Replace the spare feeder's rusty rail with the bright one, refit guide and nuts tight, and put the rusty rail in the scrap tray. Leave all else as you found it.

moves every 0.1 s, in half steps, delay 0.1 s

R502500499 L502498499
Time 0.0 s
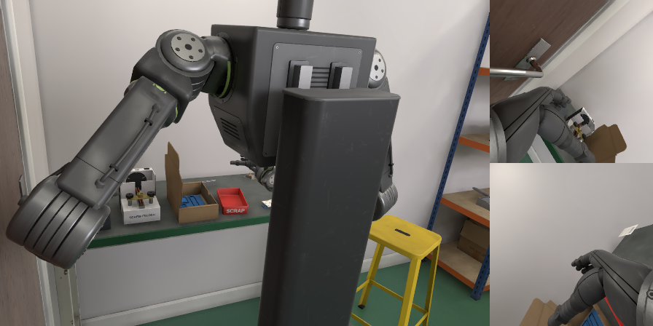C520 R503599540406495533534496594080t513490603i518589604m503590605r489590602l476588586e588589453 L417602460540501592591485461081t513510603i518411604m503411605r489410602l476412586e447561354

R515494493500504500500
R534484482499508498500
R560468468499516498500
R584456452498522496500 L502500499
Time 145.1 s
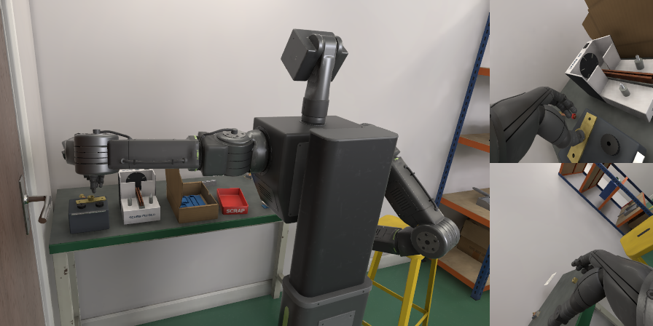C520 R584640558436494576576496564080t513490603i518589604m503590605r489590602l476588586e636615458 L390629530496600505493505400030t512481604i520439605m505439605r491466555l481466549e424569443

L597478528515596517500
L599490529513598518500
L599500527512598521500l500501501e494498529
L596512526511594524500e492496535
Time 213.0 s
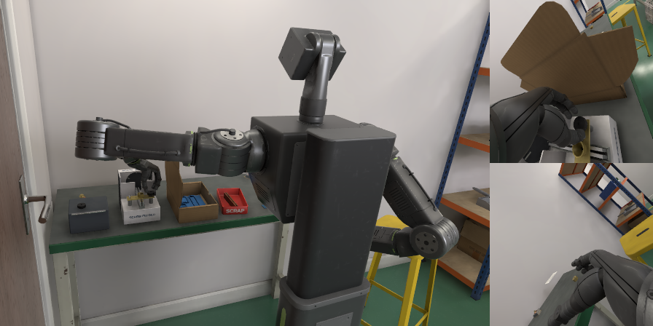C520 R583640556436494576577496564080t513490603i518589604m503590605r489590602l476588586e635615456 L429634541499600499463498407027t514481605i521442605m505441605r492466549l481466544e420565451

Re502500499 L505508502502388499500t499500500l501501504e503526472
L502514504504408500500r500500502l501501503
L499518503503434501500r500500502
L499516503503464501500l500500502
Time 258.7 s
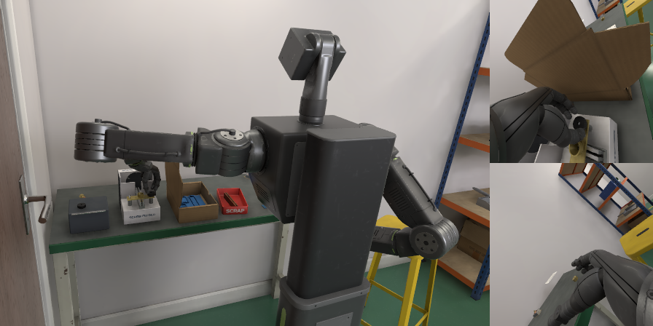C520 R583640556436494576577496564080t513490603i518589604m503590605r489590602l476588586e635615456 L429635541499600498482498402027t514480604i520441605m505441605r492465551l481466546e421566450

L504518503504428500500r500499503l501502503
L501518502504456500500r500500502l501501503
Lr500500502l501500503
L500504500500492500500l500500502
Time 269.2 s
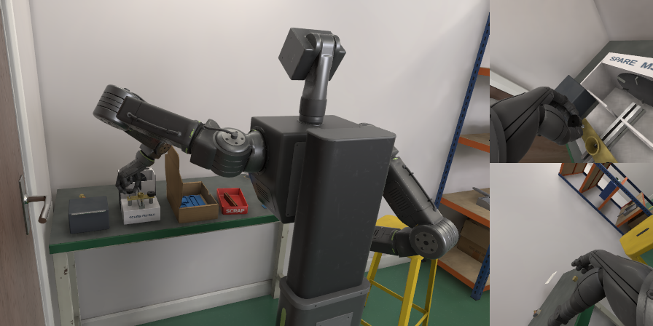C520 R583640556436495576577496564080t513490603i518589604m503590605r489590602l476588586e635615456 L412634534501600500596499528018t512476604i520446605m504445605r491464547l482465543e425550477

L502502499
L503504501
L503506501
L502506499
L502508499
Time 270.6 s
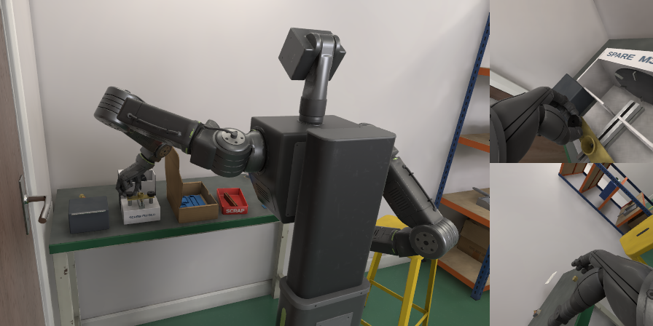C520 R583640556436495576577496564080t513490603i518589604m503590605r489590602l476588586e635615456 L412637534500600500596500528018t512476604i520446605m505445605r491464547l482465543e425552478

L501502497500510500500
L501502497500520500500t501486496i499506498m500507497
L501500497500556500500t502482495i499508498m499508497
L504500498500594500500t502481494m499509497e478526406
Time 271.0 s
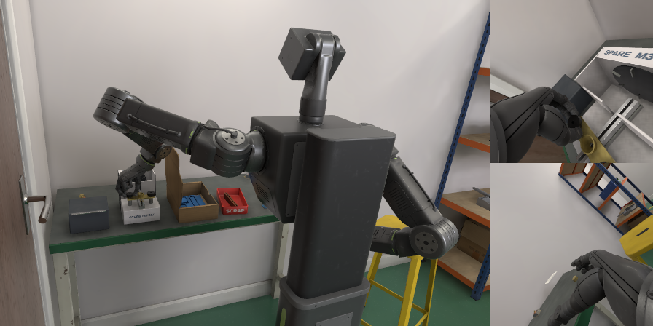C520 R583640556436495576577496564080t513490603i518589604m503590605r489590602l476588586e635615456 L412637534500600500598500520018t512476604i520447605m505445605r491464547l482465543e424552476

L506500499502622499500t502479493i499509498m499510497e475560366
L505500497502634499500t502478492i498510497m500511496e482584343
L503498496503636501500i498511496m500512495e495584352
L503498496503636501500t502481493i498510496e507566378
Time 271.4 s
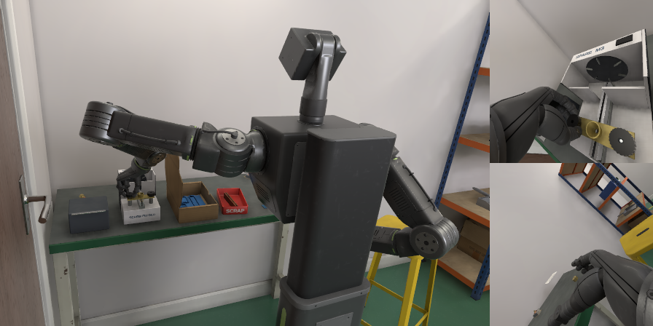C520 R583640556436494576577496564080t513490603i518589604m503590605r489590602l476588586e635615456 L413637534501600500588499453016t512474604i520447605m504445606r491464547l482465543e420563452

L501498497503628501500t502483494i498509497m501510496
L501500497503622501500t502485495i498508498
L501498497503616501500
L499498498502612499500t502486495m500509496
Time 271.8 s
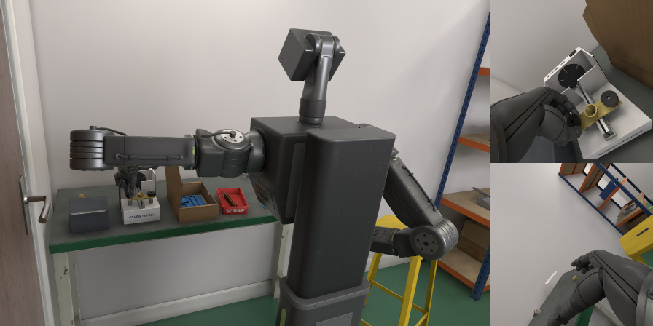C520 R583640556436494576577496564080t513490603i518589604m503590605r489590602l476588586e635615456 L413638533500600499523499403017t512474604i520446605m505444605r491464547l482465543e422568441

L499498498502610499500t502487496m500509497
L499500498502618499500i499508497
L502498499504628498500t500486496i499509497m500510497
L502498499503634496500t500486495m500510496
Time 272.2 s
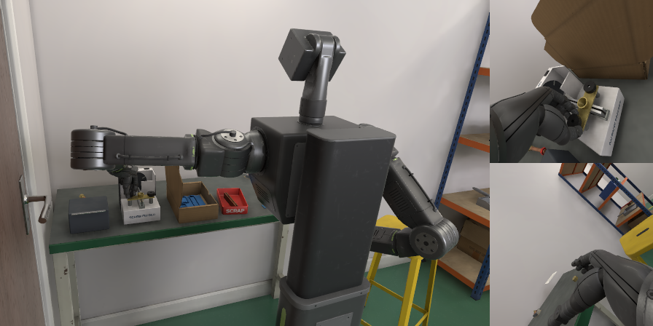C520 R583640556436494576577496564080t513490603i518589604m503590605r489590602l476588586e635615456 L412638533499600498465498406017t513474604i520446605m505444605r491464547l482465543e421568448

L503498501503630496500t500485495i498510497m500511496
L503498501501608497500i498509497
L503498501502584499500
L502498499500568500500t501484494
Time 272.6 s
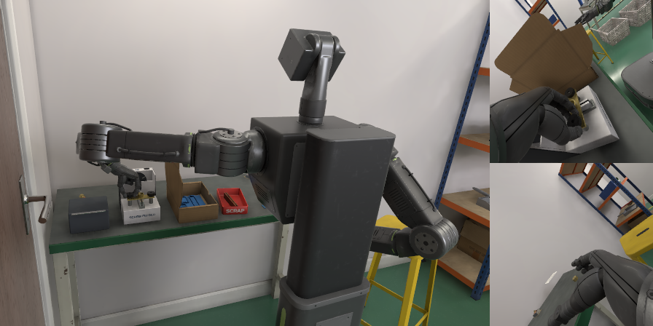C520 R583640556436495576577496564080t513490603i518589604m503590605r489590602l476588586e635615456 L412638533501600500410501457016t512475604i520447605m504445605r491464547l482465543e420569464

L504500500500562500500e507490567
Re502498504 L504498498498548501500t501485495i498508498m501509497e510470564
L502498499498528501500t500485496i498507498m501507497
L501498497t500481494i498508498m501508497
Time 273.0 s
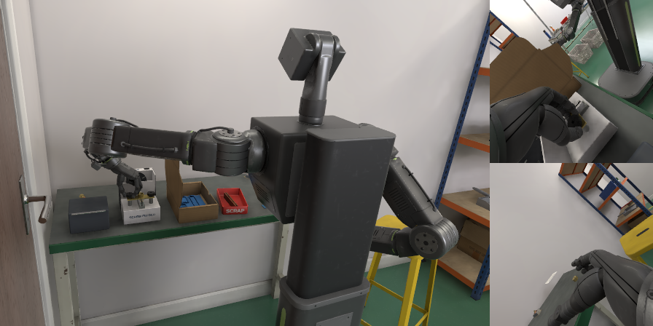C520 R583640556436495576577496564080t513490603i518589604m503590605r489590602l476588586e635615456 L412637534501600500401501486017t513476604i520447605m505447605r491464547l482465543e422566474

Lt500480493i498509497
Lt500482494i499509497
Lt499484495i499508497m500507497
L504498498501494502500t500492498i499504499m500504499
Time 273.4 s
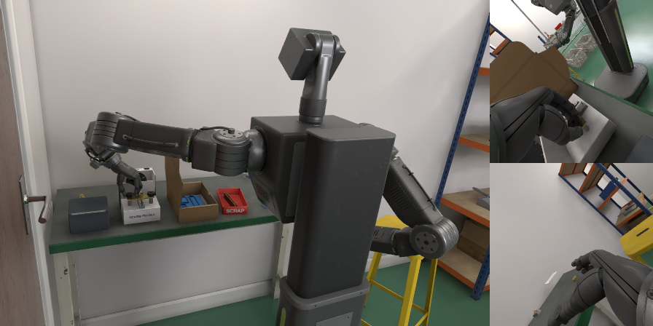C520 R583640556436495576577496564080t513490603i518589604m503590605r489590602l476588586e635615456 L412637533501600500401501487016t513475604i520447605m505446605r491464547l482465543e422566475

L502496499501484502500t501500500i499500500m500501500
L502490499501456502500t500501500i499499500m500499500
L500486500498420501500t500501500i500498500m500498500e489504415
L500480500500388500500t500502500i500498500m500498500
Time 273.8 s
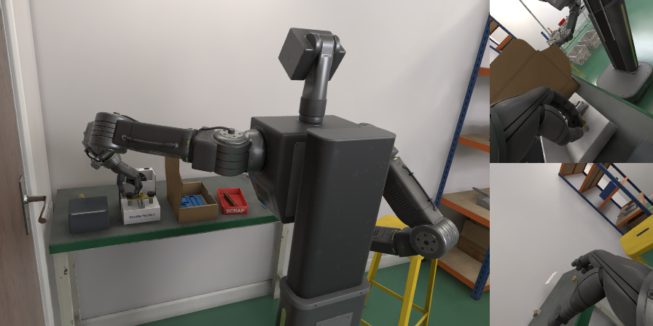C520 R583640556436495576577496564080t513490603i518589604m503590605r489590602l476588586e635615456 L412637533500600500404500473020t512477604i520445606m505444606r491464547l482465543e421566468

L499476498500372500500t501502500i500498500m500498500
L501478497503368501500t501503500i500497500m500497500
L502484499503368501500m500498499
L503492501503372501500i500498500r500500501l500500501
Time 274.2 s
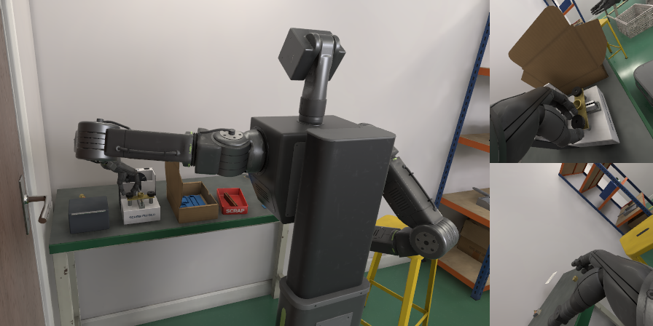C520 R583640556436494576577496564080t513490603i518589604m503590605r489590602l476588586e635615456 L411634533500600498456498410026t513480604i520442606m505441606r491464547l482465543e421566448

L505494502504378500500t500501500r500500503l500500503
L506496504504382498500r500501503l500501503
L506496504503380501500r500502506l501502505
L502496504503376501500m501500500r500501503
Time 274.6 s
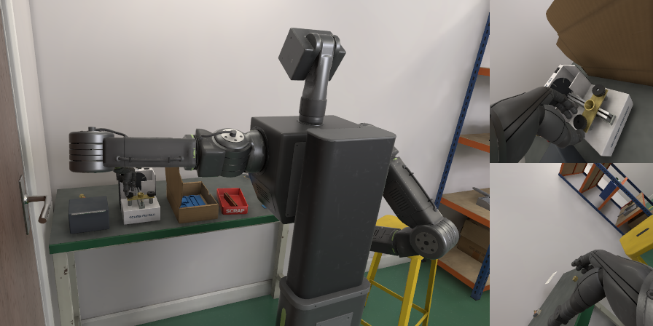C520 R583640556436494576577496564080t513490603i518589604m503590605r489590602l476588586e635615456 L412634533501600499525498403028t513481604i520441606m505441605r491465551l481466546e422568440

L499496503504372503500r500500503l500500502
L499496503504370503500r500500502l500500501
L499498503501368502500l500500501
L502500504499368503500l501501502e491474612
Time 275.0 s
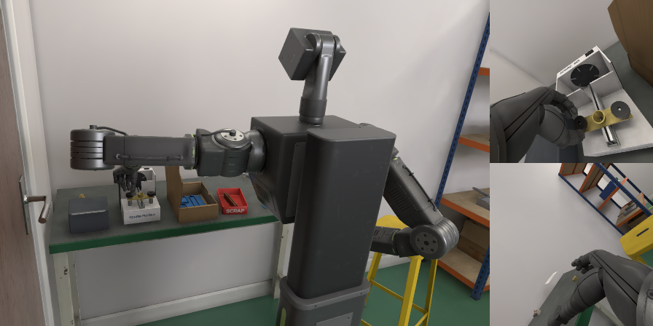C520 R583640556436494576577496564080t513490603i518589604m503590605r489590602l476588586e635615456 L412633533501600501579500439028t513481604i520441606m506441605r491465554l481466549e421566449

L504506503498372501500r500500501l501500501e503434638
L503508501496378502500l501500501e520408656
L496510497497400504500e528416635
L496514495497428504500e527450600
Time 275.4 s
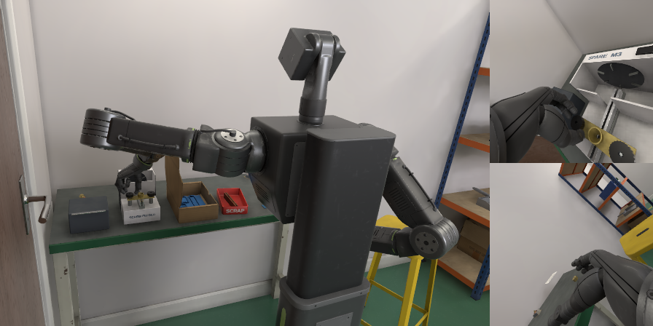C520 R583640556436495576577496564080t513490603i518589604m503590605r489590602l476588586e635615456 L413635534501600501600499508028t513481604i520441606m506441605r491466555l482467550e422555472

L498514496497460504500r500501500
L501508497498482501500
Lt499500500
hold
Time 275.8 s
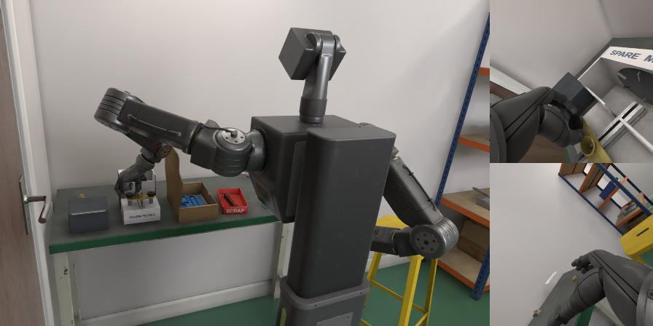C520 R583640556436495576577496564080t513490603i518589604m503590605r489590602l476588586e635615456 L412637534499600500595500533028t513481604i520441606m506441605r491466555l482467550e424552479

hold
L502498499500502500500t500495500i500506500m500505500
L502498499500504500500
L502498499500508500500
L502498499500520500500i500502499m500500499
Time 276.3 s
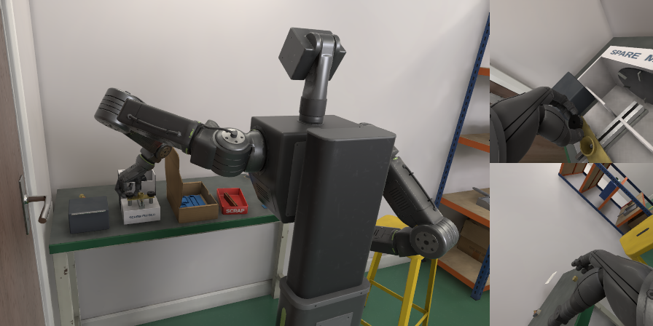C520 R583640556436495576577496564080t513490603i518589604m503590605r489590602l476588586e635615456 L412637534500600500595500531021t512478605i520445606m506445605r491466555l482467550e424552478

L502500499500556500500t501488497i499506498m499504498r500500499l500500498
L502500499500596500500t502479492i498510496m499508496r500500497e478528405
L504500498502624499500t503475490i498513496m499511496e474560360
L504498498502636499500t503474489i498514495m500511496l501500498e482582343
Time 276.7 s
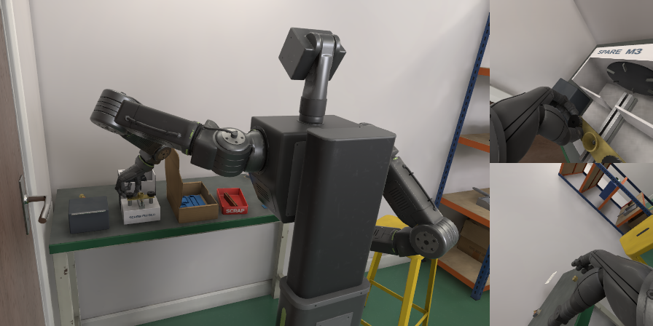C520 R583640556436494576577496564080t513490603i518589604m503590605r489590602l476588586e635615456 L412638534501600500599499485017t513475604i520446605m504446604r491466553l482467548e421556466

Re499500498 L501498497502638499500t502475490r500500498e497582351
L499498498501638502500t502476490m500512495r500500498l501500498
L499498498503630501500t502477490r500500498l500500498
L501498497503624501500t501478491i498513495m500510496r500500498
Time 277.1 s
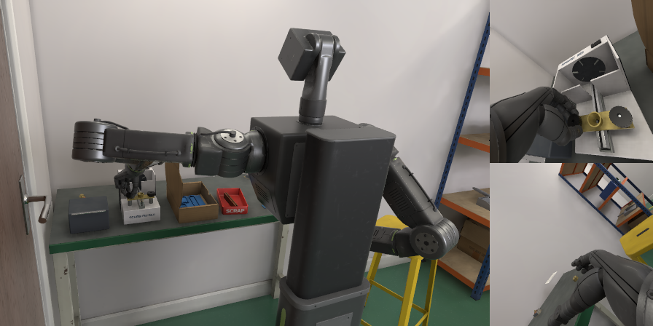C520 R583640556436494576577496564080t513490603i518589604m503590605r489590602l476588586e635615456 L412638534501600499558498418016t514474604i520446605m504446604r492467551l482467546e421567444

L499498498502616499500t500480493i498512496m501509497r500500498l500500498e505512473
L499498498502612499500t500482493i498511496r500499498
L500498500502612499500t500483494m500509497l500499498
L500498500502618499500m500508497
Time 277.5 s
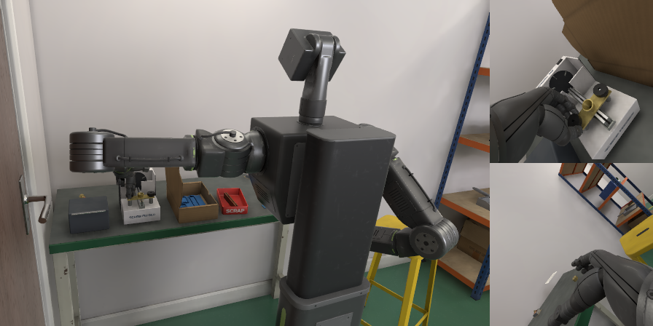C520 R583640556436495576577496564080t513490603i518589604m503590605r489590602l476588586e635615456 L412638533500600498493498400016t513474604i521446605m505445605r492466549l482467544e422568443

L501498502504624498500t500484495r500499499
L501498502503632496500r500499499l500499499
L501498502503632496500t500483494m500509496
L503498501501612497500
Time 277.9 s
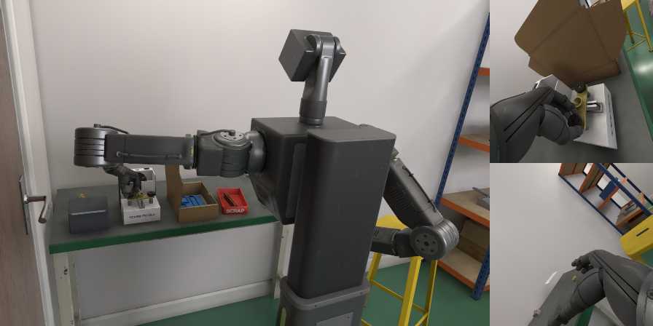C520 R583640556436494576577496564080t513490603i518589604m503590605r489590602l476588586e635615456 L412638533499600499434499425017t513474604i520446605m505445605r492465548l482466543e420569456

L503498501501588497500
L503498501499568498500t500481492i498512496m500509496r500499499
L504498500499562498500t500480492i498513496m500510496e507488572
Re499496503 L504498500498552501500t500479492e511466572
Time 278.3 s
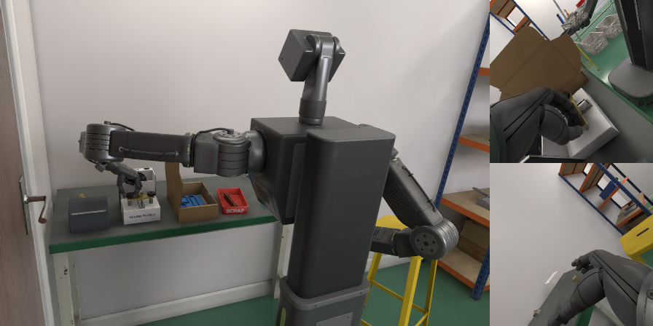C520 R583640556436495576577496564080t513490603i518589604m503590605r489590602l476588586e635615456 L412638534501600500405501469016t513474604i521446605m505445604r492464547l482465543e421570469

L503496501498534501500t500480492i497512496
Lt501477491i497512496
Lt501478492m500508497
Lt500480492i498512496
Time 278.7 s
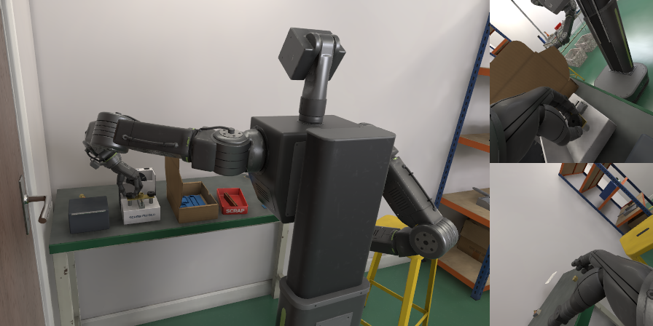C520 R583640556436494576577496564080t513490603i518589604m503590605r489590602l476588586e635615456 L412637534501600500401501488016t513475604i520446605m505446604r492464547l482465543e422566475

hold
Lt500482493i498511496m500507497
Lt500485495i498509497m500506498
L502496499500490500500t500494498i499504499m500502499
L502494499500476500500t500501500i500499500m500499500
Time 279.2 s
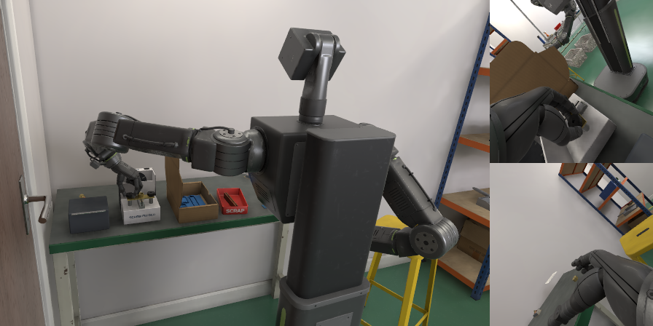C520 R583640556436495576577496564080t513490603i518589604m503590605r489590602l476588586e635615456 L412637534501600500401501487017t513475604i520446605m505446604r492464547l482465543e422566475

L502490499501444502500i500499500m500499500e487506435
L502484499501410502500t500501500i500499500m500498500e488506398
L501478497501382502500t500501500i500498500m500498500e490506374
L500474496500372500500t500503500i500497500m500497500
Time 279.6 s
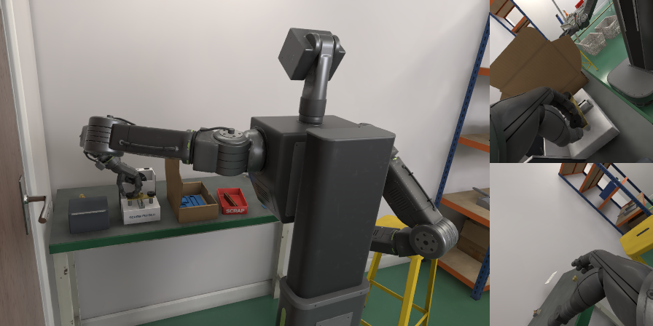C520 R583640556436495576577496564080t513490603i518589604m503590605r489590602l476588586e635615456 L412636534500600499416499445022t512478604i521443606m505443604r492464547l482465543e420567461

L501480497502368499500i500497500m500499500
L502490499502368499500m500499500r500501502l500500501
L504496500503372501500r500502505l501502505
L506496499503380501500i499500500m500499501r500500504l500501504
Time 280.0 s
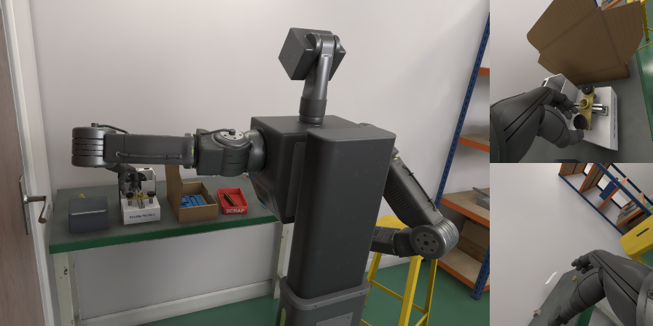C520 R583640556436494576577496564080t513490603i518589604m503590605r489590602l476588586e635615456 L411634533500600498479498402026t512480604i521441606m505442605r492465549l482466544e421567444

L507496501503382501500r500501503l500501502
L504496503503380501500r500500502l501501502
L502496504503376501500l501501503
L500496504504372503500r500500502
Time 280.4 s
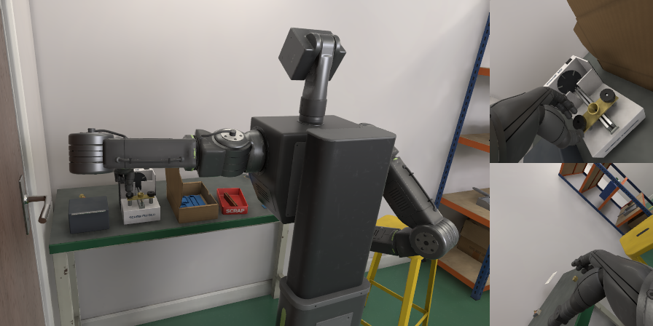C520 R583640556436494576577496564080t513490603i518589604m503590605r489590602l476588586e635615456 L412634533501600499548498412027t512480604i520441606m505441605r492466552l482467548e422568441

L499496503502368504500
L499498503501368502500r500500502
L503502501500376500500l500500501e494474611
L503504501498394501500e502446618
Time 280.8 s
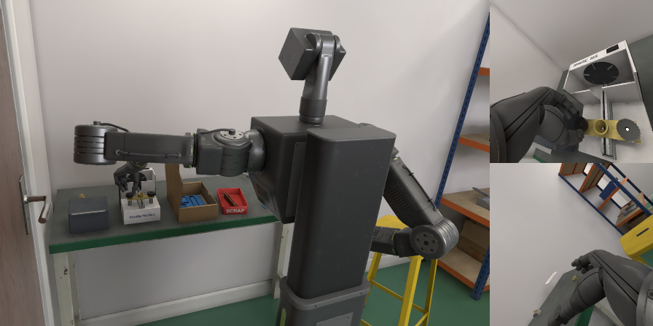C520 R583640556436495576577496564080t513490603i518589604m503590605r489590602l476588586e635615456 L412634534502600502597499477027t512480604i520441606m505441605r492466555l482468550e420566455

L502504499496410502500e513420618
L498504496497420504500e522420613
L498510496497432504500r500501501e524440595
L498516496496446502500e521466574
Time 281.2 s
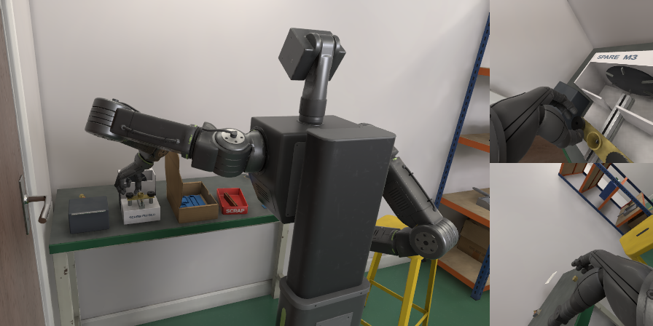C520 R583640556436495576577496564080t513490603i518589604m503590605r489590602l476588586e635615456 L412635534500600501598500518027t512480604i520441606m505441605r492466555l482468550e423554473

L499516498498466501500
hold
hold
hold
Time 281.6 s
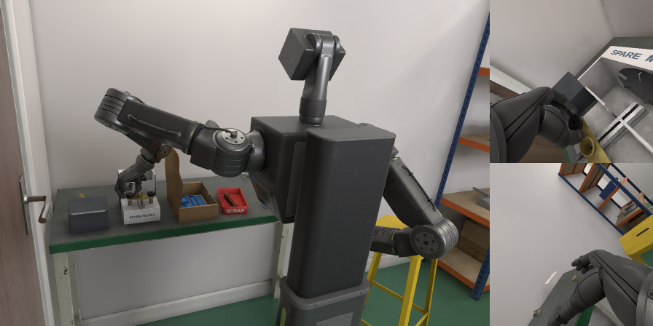C520 R583640556436495576577496564080t513490603i518589604m503590605r489590602l476588586e635615456 L412637534500600501594500533027t512480604i520441606m505441605r492467556l482468550e424553479

L504498498500502500500t500499501i500503500m500503500
L504498500500504500500t500496501i500506500m500505500
L504498500500510500500t500496500m500505500
L502498499500520500500t500498500i500501500m500501500
L502498499500556500500t501490497i500505498m500504498r500500499l500500499
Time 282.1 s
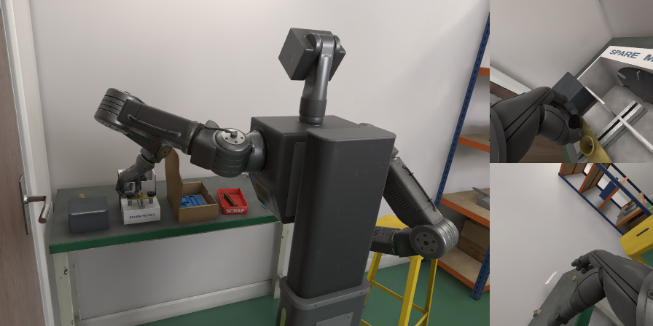C520 R583640556436495576577496564080t513490603i518589604m503590605r489590602l476588586e635615456 L412637534500600500596500530020t512478605i520445606m505445606r492467556l482468550e424552478

L502500499500596500500t502480494i499510497m500509496r500500498l500500498e478528405
L504500498500624500500t503472489i498514495m500513494r500500497l501500498e474560364
L504498498502636499500t503472488i498514495m500513494l501500498e482582343
L502498499502636499500t503474489r500500497l501500498e495580352
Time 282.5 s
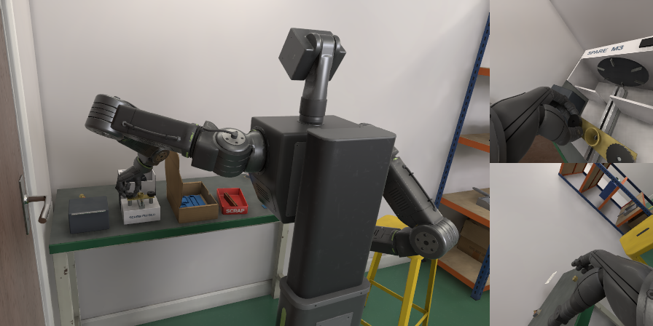C520 R583640556436494576577496564080t513490603i518589604m503590605r489590602l476588586e635615456 L412638534501600500594499466016t513475604i520446605m505446605r492467553l483468548e420560459

L501498497503636501500t502476490
L501498497501630502500t502479492i497512496m499512495r500500498l500500498
L502498499503624501500t502481493i498510497m499510496r500500498l500500498
L500498500502616499500t501484494i498509497m500508497r500500498
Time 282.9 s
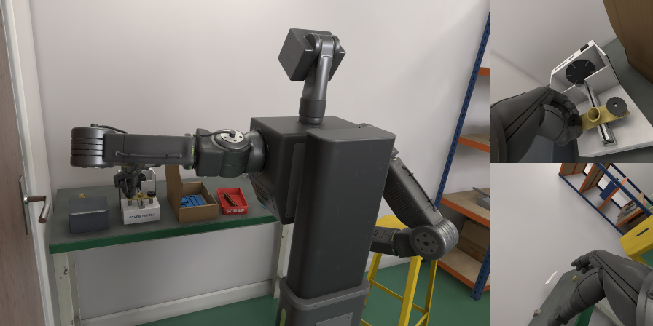C520 R583640556436494576577496564080t513490603i518589604m503590605r489590602l476588586e635615456 L412638534500600499542499409016t513474604i520446605m504446605r492467551l483467546e422568442

L500498500502610499500t501486495r500500498l500499498
L500498500503608501500t500487496i498508497r500499498
L501498502502614499500i498509497
L501498502502622499500t500484495i498510497m500509497l500499499
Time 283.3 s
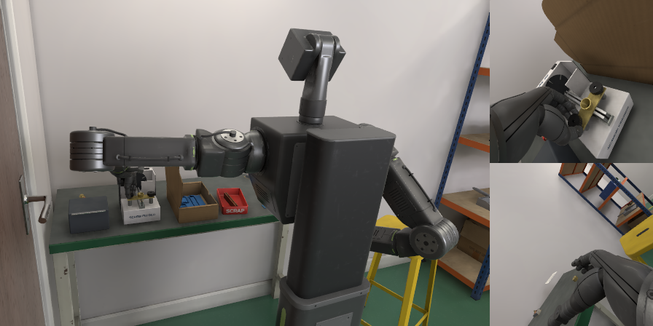C520 R583640556436494576577496564080t513490603i518589604m503590605r489590602l476588586e635615456 L412638533500600499486499401017t514475604i520445605m505446605r492466549l482467544e421568445

L503498501501632497500t500482494i498512496m500510496r499499499
L504498503501634497500t500481493
L505498502501616497500l500499499
L505498502501590497500t499482493r500499499
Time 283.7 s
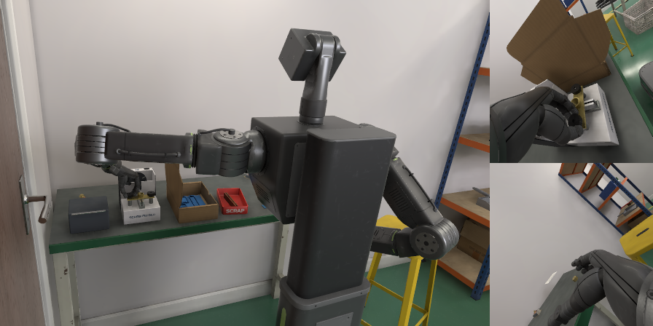C520 R583640556436495576577496564080t513490603i518589604m503590605r489590602l476588586e635615456 L412638534500600500422500437016t514475604i520445605m505446605r491465548l482466543e420569460

L504498500500570500500
Re500498500 L506498499498562501500e509496566
Re501498502 L504498500498556501500e511472570
Lt499480492i498512496r500499500
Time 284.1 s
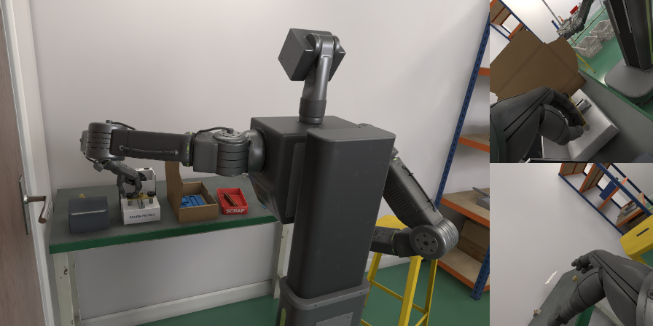C520 R583640556436495576577496564080t513490603i518589604m503590605r489590602l476588586e635615456 L412638534501600501403501476016t514475604i520446605m505447605r492465547l482465543e421569472

L502498499498518501500t499479492
hold
hold
hold
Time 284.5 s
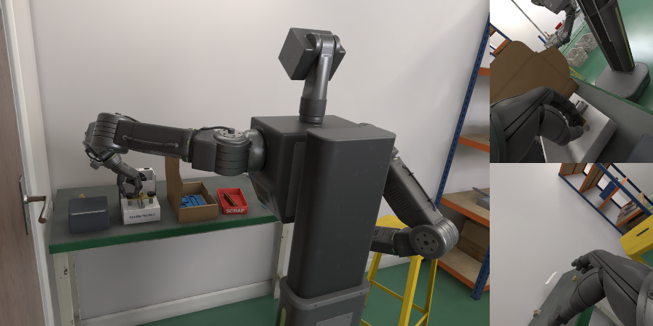C520 R583640556436494576577496564080t513490603i518589604m503590605r489590602l476588586e635615456 L412638534501600500401501487016t514475604i521446605m505447605r492464547l482465543e422567475

L504496498498490501500t499486496i498507498m500506498
L502494499498472501500t500497499i500502499m500501499
L502488499498436501500t500501500i500499500m500499500e489500430
L501482497499404503500t500501500i500499500m500499500e488504393
